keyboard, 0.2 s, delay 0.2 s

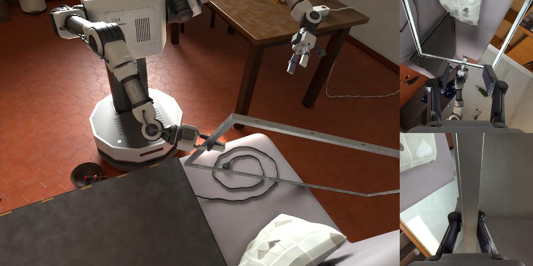R 110 668 568, 98 16 -12, 17 -35 92, 3. L 404 571 893, -32 42 -85, 29 -81 -51, 57. Camera 1465, 5 73 68, 100 -7 0

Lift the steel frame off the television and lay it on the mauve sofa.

R> a2 f13 w2 i1 e2 l1 x3
